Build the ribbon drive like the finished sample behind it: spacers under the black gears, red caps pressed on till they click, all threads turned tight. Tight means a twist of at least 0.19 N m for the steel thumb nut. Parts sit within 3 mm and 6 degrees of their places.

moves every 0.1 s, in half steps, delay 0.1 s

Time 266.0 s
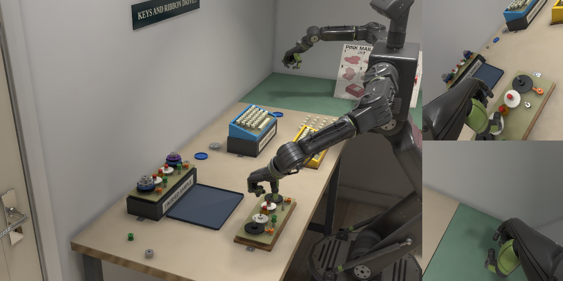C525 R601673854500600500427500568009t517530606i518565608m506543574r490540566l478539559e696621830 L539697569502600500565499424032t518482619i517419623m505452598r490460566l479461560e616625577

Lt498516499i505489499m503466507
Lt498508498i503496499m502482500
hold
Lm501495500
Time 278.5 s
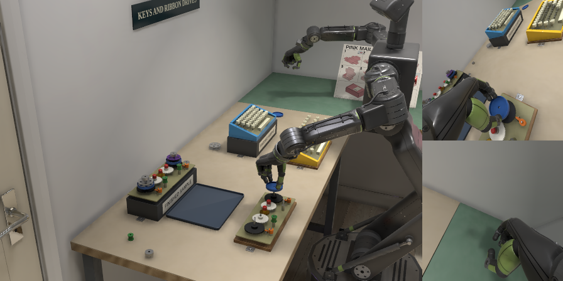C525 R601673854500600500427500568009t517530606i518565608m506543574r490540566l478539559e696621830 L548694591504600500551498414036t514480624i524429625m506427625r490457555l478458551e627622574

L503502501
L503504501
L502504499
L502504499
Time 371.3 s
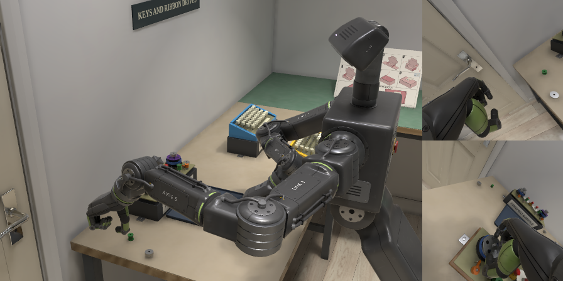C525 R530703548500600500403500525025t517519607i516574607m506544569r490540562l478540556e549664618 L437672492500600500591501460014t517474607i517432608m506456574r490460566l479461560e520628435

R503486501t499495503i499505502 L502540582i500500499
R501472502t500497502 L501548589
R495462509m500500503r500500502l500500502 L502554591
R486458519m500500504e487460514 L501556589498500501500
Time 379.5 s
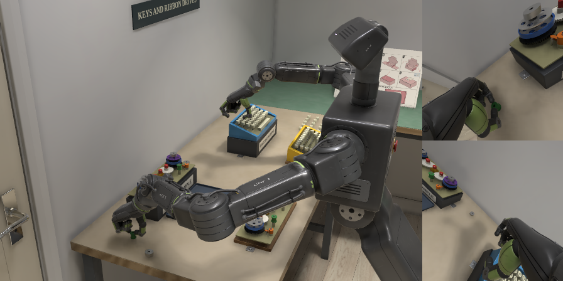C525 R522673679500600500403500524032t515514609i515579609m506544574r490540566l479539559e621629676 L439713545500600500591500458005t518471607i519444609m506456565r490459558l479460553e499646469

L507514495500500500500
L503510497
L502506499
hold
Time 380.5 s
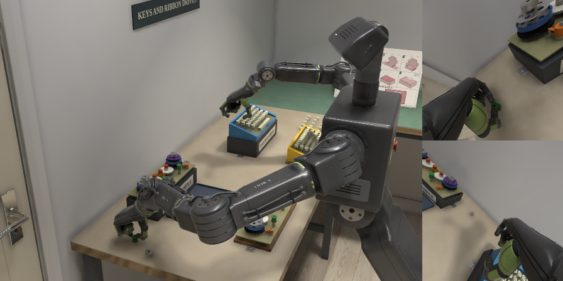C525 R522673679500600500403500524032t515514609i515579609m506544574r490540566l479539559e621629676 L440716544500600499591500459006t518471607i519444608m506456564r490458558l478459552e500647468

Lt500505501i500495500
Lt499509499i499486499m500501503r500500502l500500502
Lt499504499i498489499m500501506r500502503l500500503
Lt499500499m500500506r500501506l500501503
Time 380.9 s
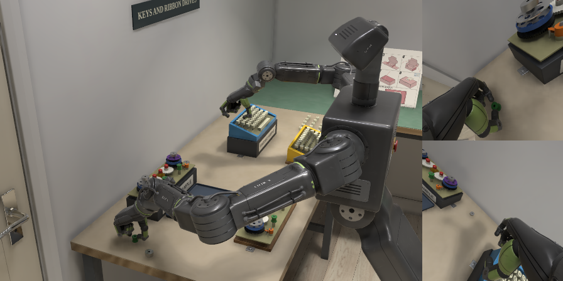C525 R522673679500600500403500524032t515514609i515579609m506544574r490540566l479539559e621629676 L440716544500600499591500459014t518476607i519438608m506456565r490458558l478459553e500647468

Lt500497500m500500506l500500503
Lm500500504r500500504l500500502
Lm500500503l500500502
Lr500500502
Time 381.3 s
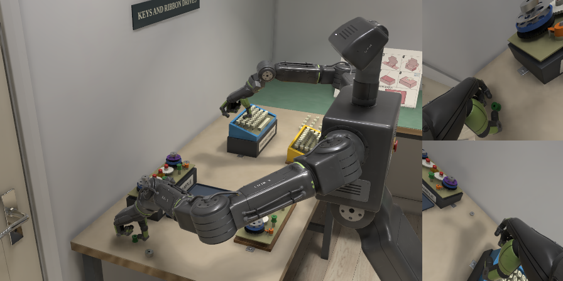C525 R522673679500600500403500524032t515514609i515579609m506544574r490540566l479539559e621629676 L440716544500600499591500459017t517476607i517431608m506457572r490460564l478459557e500647468

Lm500500501l501502503
hold
L501494497l500500501
L502488495l500500501
L503486492l501500500
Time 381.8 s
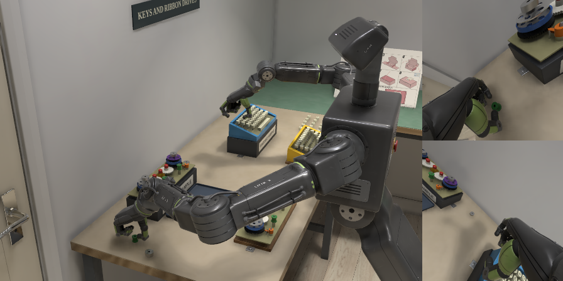C525 R522673679500600500403500524032t515514609i515579609m506544574r490540566l479539559e621629676 L440715544500600499591500459016t517475607i517431608m506457574r490460566l478461559e500647468

L503486492l501500500
L501488493
L502492495502500499500
hold
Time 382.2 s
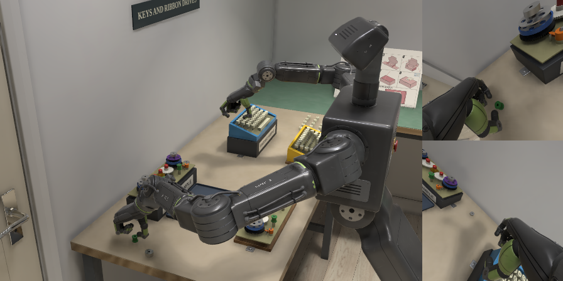C525 R522673679500600500403500524032t515514609i515579609m506544574r490540566l479539559e621629676 L440713542500600499591500459016t517475607i517431608m506457574r490460566l479461560e500646467

hold
L502498499
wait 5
L502502504
L503506507
L503508507
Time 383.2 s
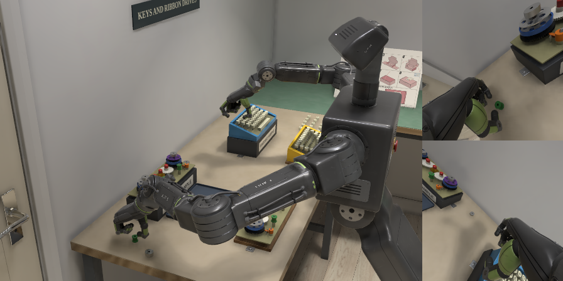C525 R522673679500600500403500524032t515514609i515579609m506544574r490540566l479539559e621629676 L440713543500600500591500459016t517475607i517431608m506457574r490460566l479461560e500646467

L503510501
L502508499
L501504497
hold
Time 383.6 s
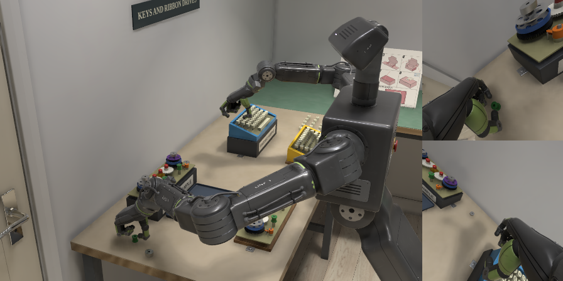C525 R522673679500600500403500524032t515514609i515579609m506544574r490540566l479539559e621629676 L441715544500600500591500459016t517475607i517431608m506457574r490460566l479461560e500648468

hold
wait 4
L502498499t500495500i500505500
hold
hold
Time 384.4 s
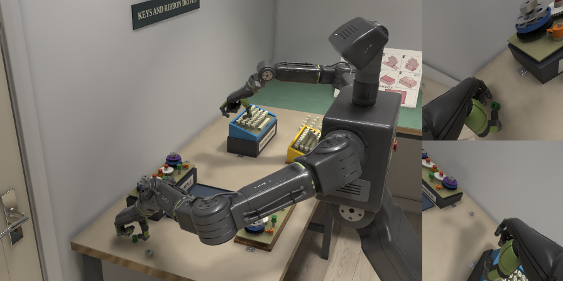C525 R522673679500600500403500524032t515514609i515579609m506544574r490540566l479539559e621629676 L441715544500600500591500459013t517473607i517433608m506457574r490460566l479461560e500648468

Li500505500
Lt500499500i500505500
Lt500503500i501505500
Lt500504500i501505500
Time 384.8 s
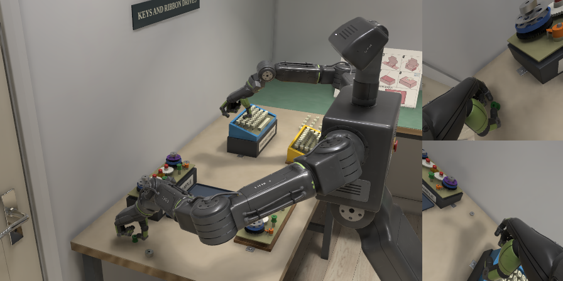C525 R522673679500600500403500524032t515514609i515579609m506544574r490540566l479539559e621629676 L441715544500600500591500459007t517470607i518439608m506457574r490460566l479461560e500648468

Li501505500
Li500505500
Li500505500
Li500505500
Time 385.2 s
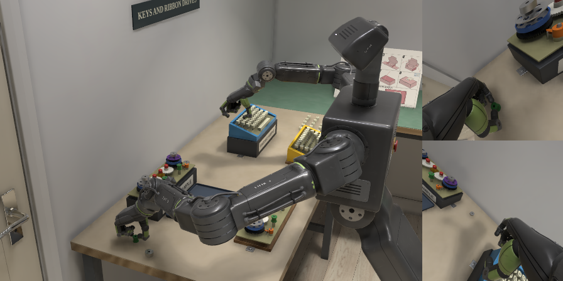C525 R522673679500600500403500524032t515514609i515579609m506544574r490540566l479539559e621629676 L441715544500600500591500459008t517474607i519444608m506457574r490460566l479461560e500648468

Lt500498499i500501499
Lt501495499i501503498m500500498r500500498l500500498
Lt501494498i501503497m500500497r500500497
Li501505497l500500497
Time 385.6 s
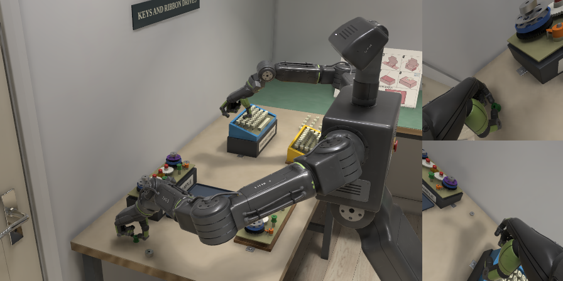C525 R522673679500600500403500524032t515514609i515579609m506544574r490540566l479539559e621629676 L441715544500600500591500459006t518472607i519445609m506457573r490460565l479461559e500648468

Lm500500497r500500497
Lt499498498m500500497r500500497l500500498
Lm500500497l500500498
Lm500500497r500500497l500499498
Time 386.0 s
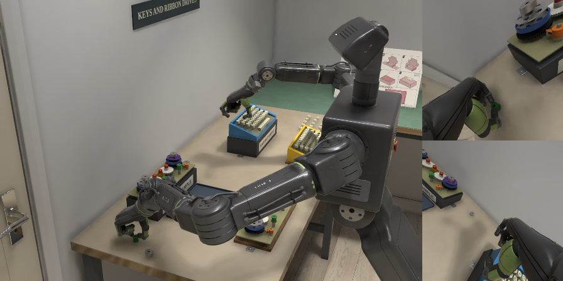C525 R522673679500600500403500524032t515514609i515579609m506544574r490540566l479539559e621629676 L441715544500600500591500459005t518471607i519444609m506457569r491460561l479461556e500648468

L502496499
L502486499m500500497r499499498l500499498
L506476504500502500500
L516468513500506500500
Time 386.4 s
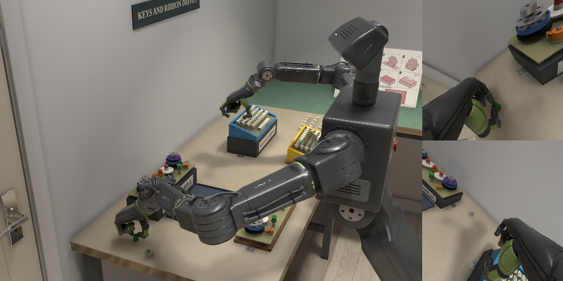C525 R522673679500600500403500524032t515514609i515579609m506544574r490540566l479539559e621629676 L441714544500600500591500459006t518471607i519444609m506456566r490459559l478459553e500647468

L528462525500510500500m500499499r500499499l500499499e494480502
L536456534500514500500
L547450543500520500500
L556446550500524500500
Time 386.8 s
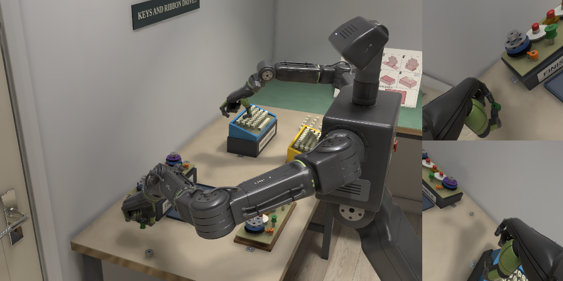C525 R522673679500600500403500524032t515514609i515579609m506544574r490540566l479539559e621629676 L447705550500600500587500451006t518471607i519444609m506456564r490458558l478458552e499644468

L561442550500524500500
L562444548500524500500
L565456544499526498500
L567472545499528498500e491486519
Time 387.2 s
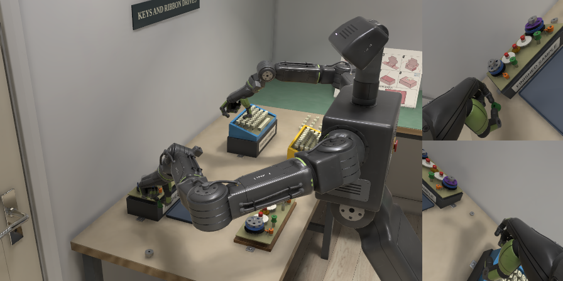C525 R522673679500600500403500524032t515514609i515579609m506544574r490540566l479539559e621629676 L460694562500600500577500436006t518471607i519444609m506456564r490458557l478458552e497640470

L576486546500528500500e492492521
L585492546500532500500
L591494544500534500500
L596494542500536500500
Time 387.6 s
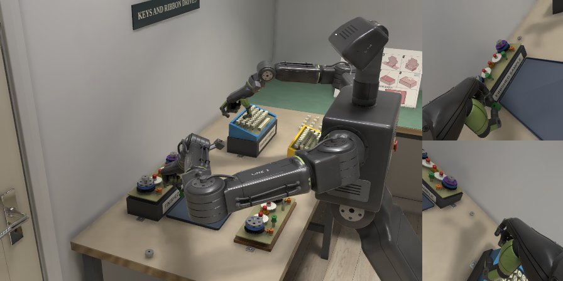C525 R522673679500600500403500524032t515514609i515579609m506544574r490540566l479539559e621629676 L477691572500600500560500420006t518471607i519444609m506456564r490458557l478458552e496639474

L598496536499536498500
L598496530499536498500
L597498524502536499500e495498524
L597498519502536499500
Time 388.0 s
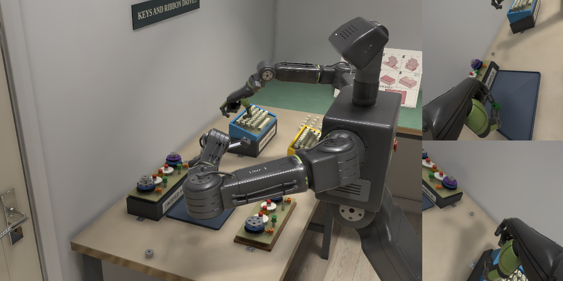C525 R522673679500600500403500524032t515514609i515579609m506544574r490540566l479539559e621629676 L498690580499600499536500407006t518471607i519444609m506456564r490458557l478458552e494640480

L597498513499538498500
L595500508499536498500
L595500503500536500500
L592500498500536500500
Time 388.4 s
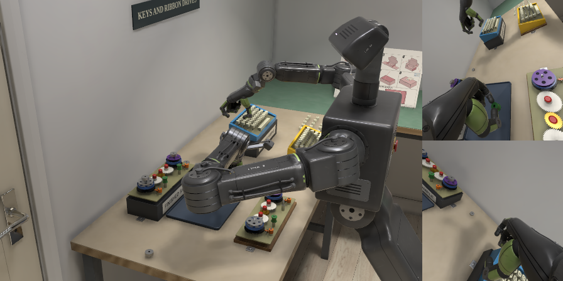C525 R522673679500600500403500524032t515514609i515579609m506544574r490540566l479539559e621629676 L519690583500600500510500400006t518471607i519444609m506456564r490458557l478458552e493640486

L591502494499538498500
L589504488499536498500e498502527
L586504483502536499500e500500526
L581506481502536499500
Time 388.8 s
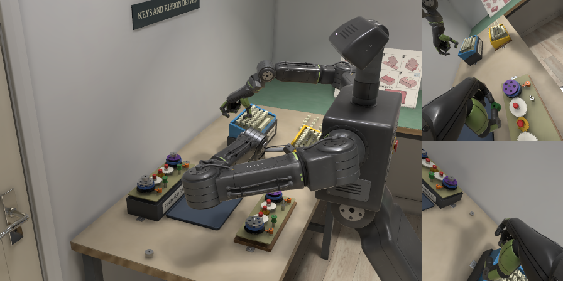C525 R522673679500600500403500524032t515514609i515579609m506544574r490540566l479539559e621629676 L538691582500600499482499402006t518471607i519444609m506456564r490458557l478458552e493641492

L571508478499532498500
L560510479499528498500
L545514483500520500500t498498498r500499500
L526520489500512500500
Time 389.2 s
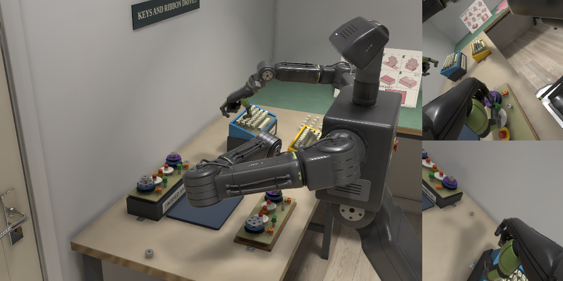C525 R522673679500600500403500524032t515514609i515579609m506544574r490540566l479539559e621629676 L553693578500600500460500408006t518471607i519444609m506456564r490458557l478458552e493643497

L512518493500506500500
L505512496
hold
L501500497
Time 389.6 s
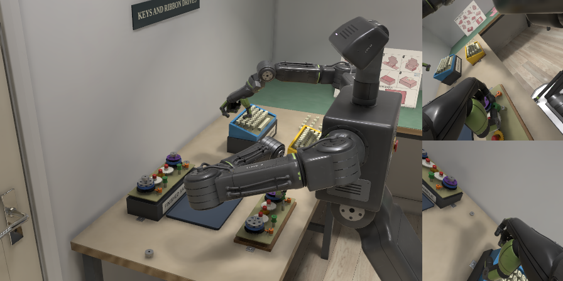C525 R522673679500600500403500524032t515514609i515579609m506544574r490540566l479539559e621629676 L555696578500600500456500410006t516471607i519444609m506456564r490457557l478458552e494646498

hold
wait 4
L504500500499500498500
L508500503498500496500
hold
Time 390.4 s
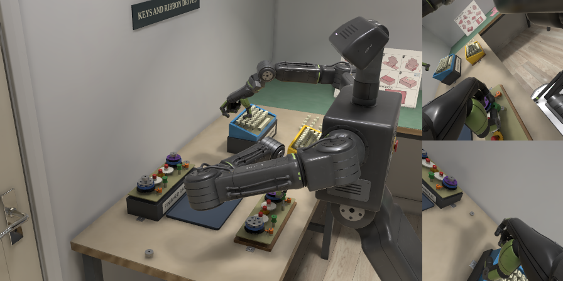C525 R522673679500600500403500524032t515514609i515579609m506544574r490540566l479539559e621629676 L556697578501600499456500410006t516471607i519444609m506456564r490457557l478458552e494646498

L502498499501500497500
hold
L499498498500500500500
L501498497
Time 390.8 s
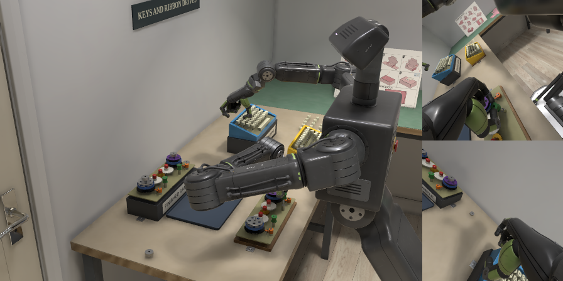C525 R522673679500600500403500524032t515514609i515579609m506544574r490540566l479539559e621629676 L556697578502600499456500410006t516471607i519444609m506456564r490457557l478458552e494647498

hold
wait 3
L501500497
L501502497
L501502497
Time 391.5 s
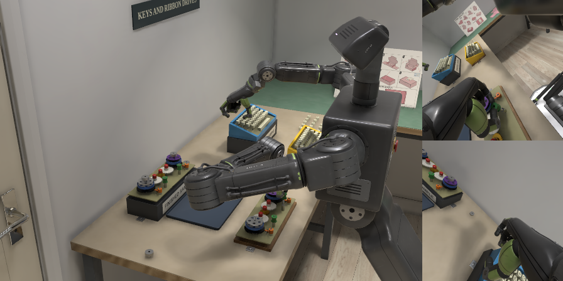C525 R522673679500600500403500524032t515514609i515579609m506544574r490540566l479539559e621629676 L556697578502600499456500410006t516471607i519444609m506456564r490457557l478458552e494646499

L501502497
L501502497
L501504497
L501504497
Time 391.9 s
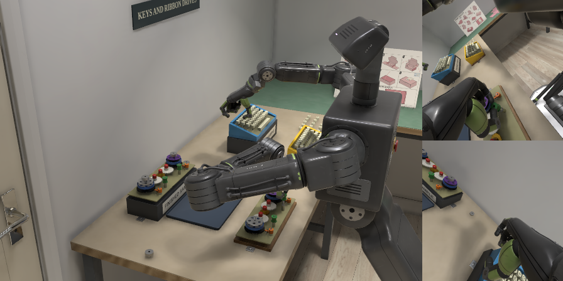C525 R522673679500600500403500524032t515514609i515579609m506544574r490540566l479539559e621629676 L556698578502600499456500410006t516471607i519444609m506456564r490457557l478458552e494647499

L501504497
L501504497
L501504497
hold
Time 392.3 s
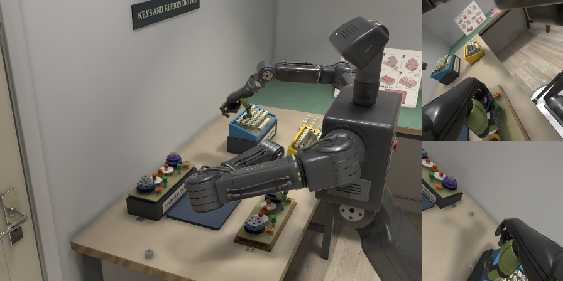C525 R522673679500600500403500524032t515514609i515579609m506544574r490540566l479539559e621629676 L556699578502600499456500410006t516471607i519444609m506456564r490457557l478458552e495648499

hold
hold
L501506497t501498499
L501514497
L501516497
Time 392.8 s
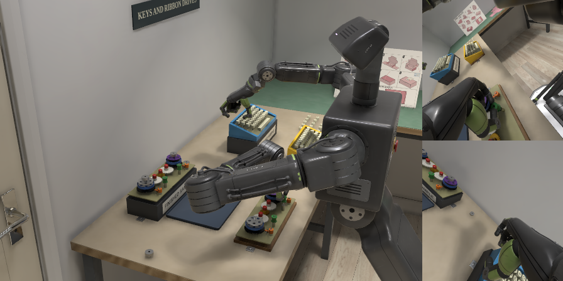C525 R522673679500600500403500524032t515514609i515579609m506544574r490540566l479539559e621629676 L556700578502600499456500410006t516471607i519444609m506456564r490457557l478458552e495649498

L501512497
L501508497
L502504499
hold
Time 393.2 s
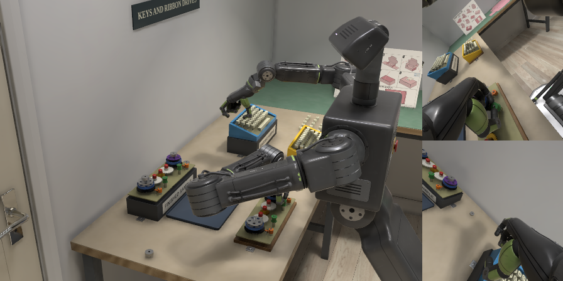C525 R522673679500600500403500524032t515514609i515579609m506544574r490540566l479539559e621629676 L556703578502600499456500410006t517471608i519444609m506456564r490457557l478458552e495650498

L501502497
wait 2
R490496496500498500500t501505498i501495498 Lt500499499i501503499
R475498493 Lt500499500i500501500
R459510489500496500500 Lt500502500i500498500
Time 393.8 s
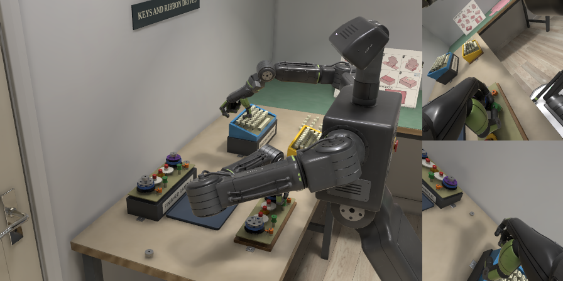C525 R521673679500600500403500524031t515515608i516578609m506544574r490540566l479539559e620629676 L556703578502600499456500410006t517471607i519444609m506456564r490457557l478458552e495651498

R444526487500494500500t501504499i501497500 L501498497t500505502i499496500
R430540484500492500500i500497499m500500499 L499488498t500507501i499489499m500501502r500500502l500500501
R421548484501492502500i500498500m500499500 L496472500500498500500t500503499i499491499m500501506r500500503l501502503
R420554482501492502500t500502499i500496499m500500499r500500499e418520487 L477464503500488500500t500497498m500500506r500502506l500501503
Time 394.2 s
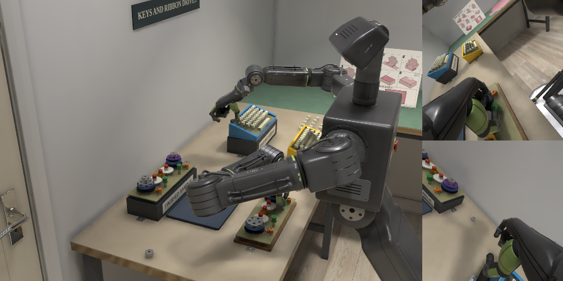C525 R509678677500600499402501520023t516521606i517573607m506544574r490540566l479539559e609632675 L556702578502600499456500410013t517476609i518439609m506456565r490457558l478458552e495650498

R423556483501492502500t500500501i500500501m500500501r499500500e419518483 L458462505500478500500i500499500m500500506l501503504
R425556482501492502500t500502499i501496499m500500499r500500499l500500499 L441462505501470502500t500496499m500500504r500500502
R428560483501492502500t500499501i500502501m500500501r500500501l500499500 L430462504501466502500m500500503r500500502l501501503
R428560485503492501500t500499500 L423464502501462502500m500500502r500500502
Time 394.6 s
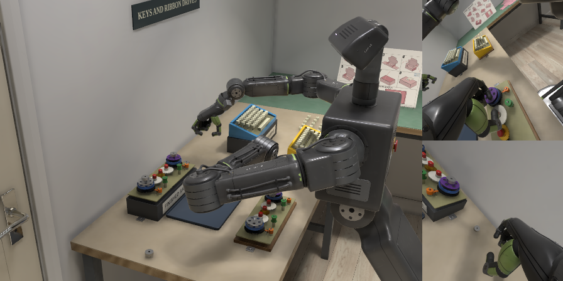C525 R492691674500600499401500513020t517522606i517571607m506543574r490540566l479539559e591636671 L548695580502600499470500405013t517473607i518434608m506457572r490459563l479461557e494645495

R433560485503494501500l500500501 L421468499502462499500r500501503
R444552487501494502500 L420470495500462500500l500500501e497472462
R459544491 L420470491501464502500
R473534494501498502500 L419470484501462502500
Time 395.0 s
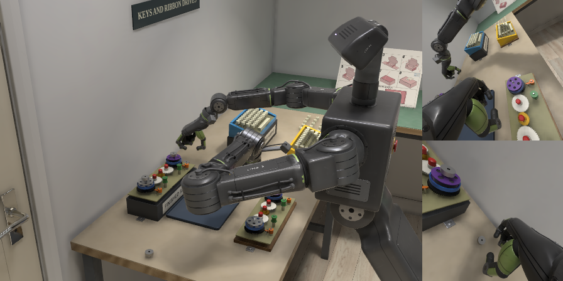C525 R477705671500600500400500508021t517522606i517572608m506543575r490540566l479539560e576644663 L530688580502600500498500400011t517472606i518434608m506457574r490460566l479461559e493640487

R488526497 L418472481501462502500
R497512497 L419474478501464502500
R501506497 L418476472500464500500
L419474467500462500500
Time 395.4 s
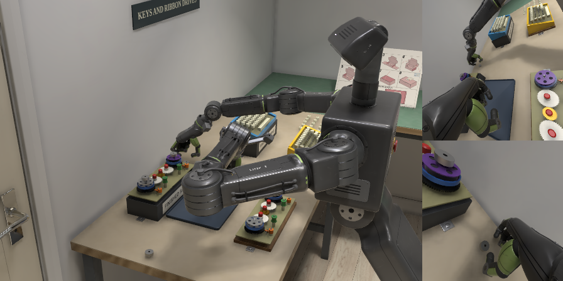C525 R473711670500600500400500507021t517521606i517572608m506543575r490540566l479539560e571647659 L512682576501600501525500403011t517472606i518434608m506457574r490460566l479461559e494636478

L419476463499462503500
L419476458499462503500
L419478454500462500500
L422478449500464500500e513484464
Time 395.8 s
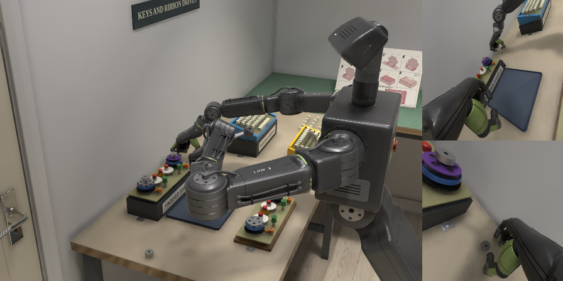C525 R473711670500600500400500507021t517521606i517572608m506543575r490540566l479539560e571647659 L494678568501600501552500414011t517472606i518434608m506457574r490460566l479461559e496633470

L424480443499464503500e513480464
R502498499 L427482440499462503500
L427482436500462500500
L433482435500466500500
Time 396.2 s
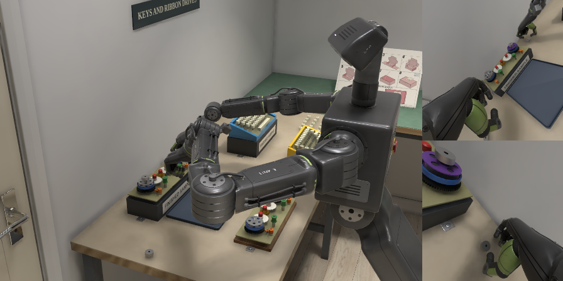C525 R473712670500600500400500507021t517521606i517572608m506543575r490540566l479539560e571648659 L476674556500600500574500432011t517472606i518434608m506457574r490460566l479461559e500630462

L439488434498468501500
L452494442498472501500
L462498451501476502500
L475504467501484502500
